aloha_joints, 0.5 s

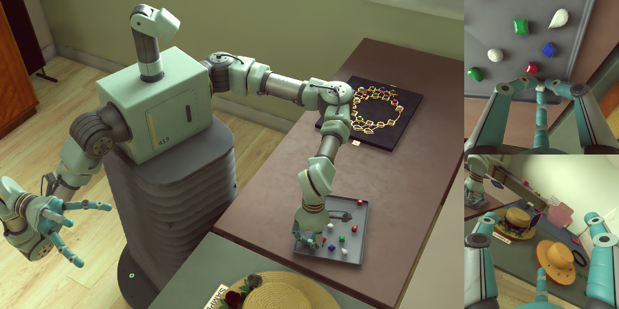R joints -6 38 75 143 -105 95 -126, 314 -385 293, 90 43 -7, 43 -90 5, 142, tips 0 -82 147, 71 41 147, -71 41 147. L joints 90 29 -101 92 -119 95 16, 527 138 18, 0 0 -100, 95 -32 0, 14, tips 0 14 146, 13 -8 146, -13 -7 146. Torso joints 245. Base. Camera 1154 -557 1222, -60 43 -68, 62 78 -6
[1.576, 0.508, -1.754, 1.607, -2.074, 1.663, 0.275, 0.10, 0.000, 0.014, 0.146, 0.013, -0.008, 0.146, -0.013, -0.007, 0.146, -0.099, 0.670, 1.306, 2.494, -1.838, 1.664, -2.203, 1.00, 0.000, -0.082, 0.147, 0.071, 0.041, 0.147, -0.071, 0.041, 0.147, 0.245, 0.000, 0.000, 0.000]

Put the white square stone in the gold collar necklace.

[1.638, 0.563, -1.747, 1.665, -2.047, 1.703, 0.245, 0.00, 0.000, 0.009, 0.143, 0.006, -0.004, 0.142, -0.006, -0.003, 0.142, -0.099, 0.671, 1.307, 2.495, -1.837, 1.664, -2.202, 1.00, 0.000, -0.082, 0.147, 0.071, 0.041, 0.147, -0.071, 0.041, 0.147, 0.245, 0.000, 0.000, 0.000]
